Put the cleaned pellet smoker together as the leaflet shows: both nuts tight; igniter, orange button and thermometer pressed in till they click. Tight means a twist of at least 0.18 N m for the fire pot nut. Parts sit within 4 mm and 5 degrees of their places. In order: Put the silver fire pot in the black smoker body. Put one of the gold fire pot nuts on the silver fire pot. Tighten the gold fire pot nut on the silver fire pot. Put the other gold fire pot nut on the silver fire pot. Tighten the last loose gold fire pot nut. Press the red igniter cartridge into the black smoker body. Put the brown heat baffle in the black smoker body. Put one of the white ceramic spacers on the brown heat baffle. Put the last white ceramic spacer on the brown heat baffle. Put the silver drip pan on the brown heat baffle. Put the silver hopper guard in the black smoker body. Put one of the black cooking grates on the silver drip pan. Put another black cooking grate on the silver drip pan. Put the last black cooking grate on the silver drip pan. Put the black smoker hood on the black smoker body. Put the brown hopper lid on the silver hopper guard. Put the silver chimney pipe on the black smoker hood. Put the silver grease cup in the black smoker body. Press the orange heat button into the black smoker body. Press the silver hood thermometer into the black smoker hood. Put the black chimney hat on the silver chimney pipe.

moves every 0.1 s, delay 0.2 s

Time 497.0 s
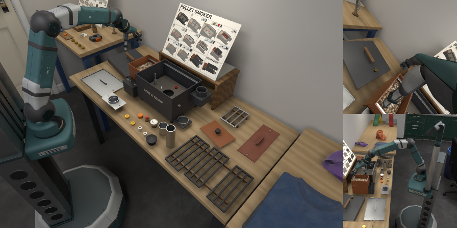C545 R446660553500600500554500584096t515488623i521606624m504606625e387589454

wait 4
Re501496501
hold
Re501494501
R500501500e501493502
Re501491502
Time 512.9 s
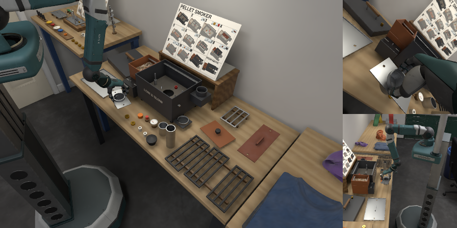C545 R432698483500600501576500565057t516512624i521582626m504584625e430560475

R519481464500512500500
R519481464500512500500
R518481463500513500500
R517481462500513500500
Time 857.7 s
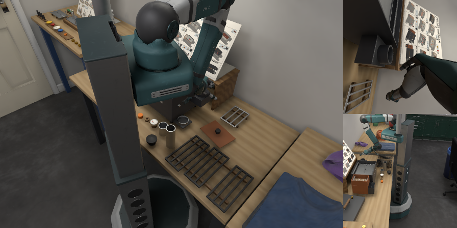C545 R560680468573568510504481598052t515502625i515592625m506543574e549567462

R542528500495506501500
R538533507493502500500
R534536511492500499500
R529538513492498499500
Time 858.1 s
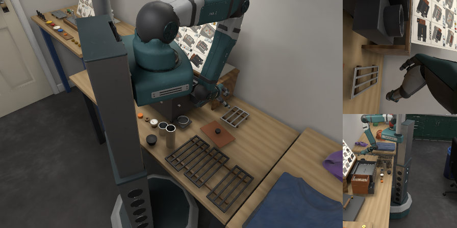C545 R579692467573569497515488598052t515502625i515592625m506543574e556571454

R524538513493498500500
R519534512494498500500
R512527509496498500500
R505519505498499500500
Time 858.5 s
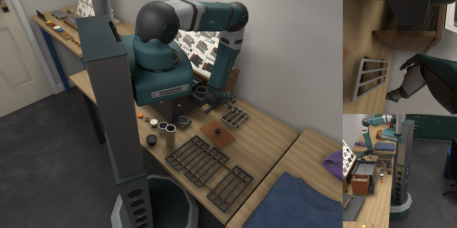C545 R590709472574567492512499599052t515502625i515592625m506543574e557583451

R501509502
hold
R499500501
hold
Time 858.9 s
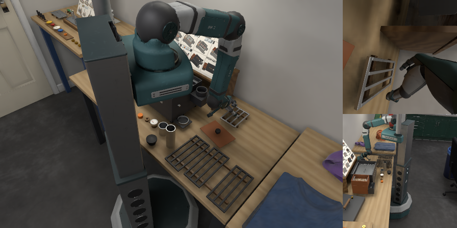C545 R592714473574567492511500599052t515502625i515592625m506543574e556587451

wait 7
R500511499
R499521499500500499500
R499520499
R500515499
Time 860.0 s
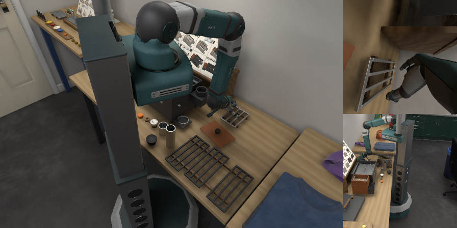C545 R592717473574567492511500599052t515502625i515592625m506543574e554592450

R499512500
R499509500
R500505500
R500502500
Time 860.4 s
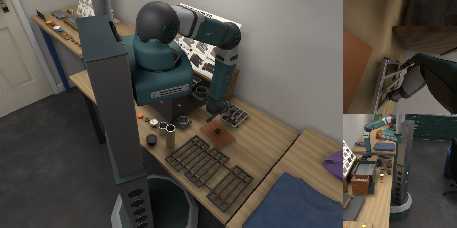C545 R592723473574567492511500599052t515502625i515592625m506543574e553597448

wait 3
Rt501499500i500495500
hold
Ri500495500
R500500500i500495500
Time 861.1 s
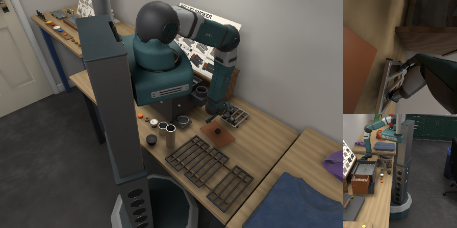C545 R592724473574567492511500599050t514501624i515588625m506543574e553598448

Ri500495500
Rt500501500i500499500
Rt500506500i500496500m500500499
Rt501511501i501492500m500500497
Rt502513501i501489500
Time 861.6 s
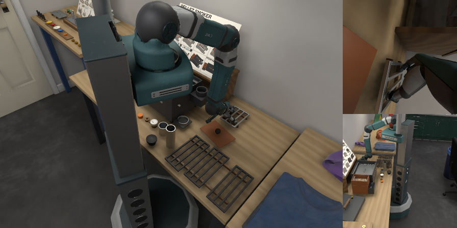C545 R592724473574567492511500599049t514501624i515585625m506543574e553598448

Rm500500497
Rt502511499i500489499m500500497
Rt502510499i500489499m500500497
Rt502510499i500489499m500500497
